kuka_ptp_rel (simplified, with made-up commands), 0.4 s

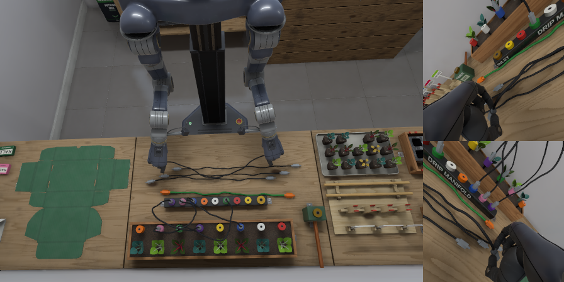R joints -1 0 -6 115 -14 -81 4, 431 -207 75, -4 -18 -98, 100 -5 -3, 3, tips 17 34 106, 18 59 108, 6 45 63, -10 43 55, -22 42 51. L joints 6 -2 -4 116 -13 -82 4, 409 253 63, -10 15 -98, -98 -19 7, 3, tips 18 -34 106, 19 -58 108, 7 -45 63, -10 -43 55, -22 -42 51. Torso joints 658. Base. Camera 760 55 1143, -37 -4 -93, 2 100 -5

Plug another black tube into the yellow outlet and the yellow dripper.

R: PTP_REL {A1 -0.44, A2 2.72, A3 0.17, A4 0.94, A5 8.13, A6 -0.37, A7 12.47}
R: GRIP(0.0)
L: PTP_REL {A1 6.09, A2 2.51, A3 6.35, A4 -1.99, A5 22.51, A6 1.65, A7 -8.40}
L: GRIP(0.0)
